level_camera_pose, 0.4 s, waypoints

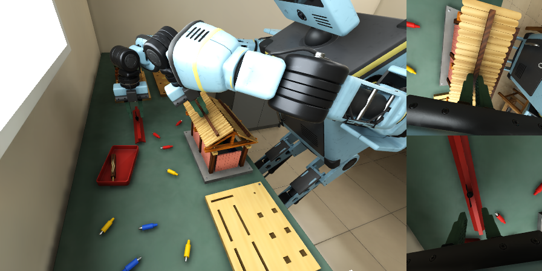R -232 407 629, 2 100 -1, 95 -2 32, 30. L 18 298 499, 48 86 16, 82 -50 28, 7. Base. Camera 1281, 4 62 79, 100 -7 0
R442602407502600499595498532030 L505575375548586516582450528007 B500500500

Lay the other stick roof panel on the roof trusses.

R442601407501600499595499532030 L506577376547587516582450528000
